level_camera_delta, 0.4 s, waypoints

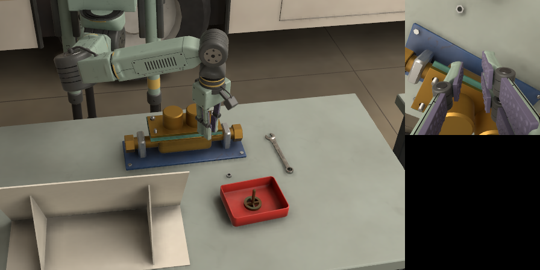R 47 985 1189, -1 100 1, -76 0 -65, 21. Base. Camera 1130, 2 65 76, 100 -3 0

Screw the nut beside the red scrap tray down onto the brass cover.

R554577471499438499500 B500500500
